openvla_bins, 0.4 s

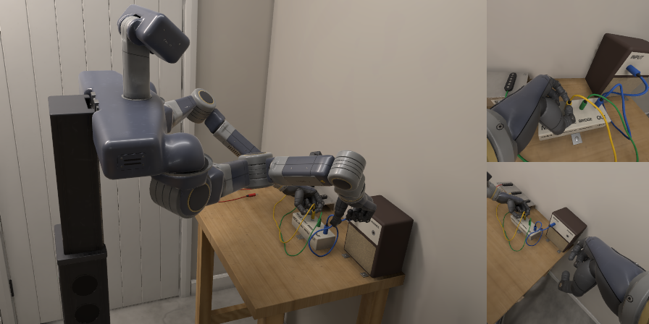R 251 153 1199, -21 82 54, 74 -23 63, 15, tips 18 26 106, 17 68 108, 6 44 74, -10 40 66, -21 39 60. L 238 180 1598, 30 91 -30, -89 16 -43, 2, tips 18 -34 106, 19 -56 108, 7 -46 62, -11 -43 55, -22 -42 50. Base. Camera 867, 7 -91 -41

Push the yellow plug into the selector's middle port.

128 128 128 128 128 128 40 128 128 128 128 128 128 128 128 128 128 128 128 128 128 128 128 131 129 128 128 128 0 129 120 122 131 135 122 128 128 129 128 128 128 128 128 128 128 128 128
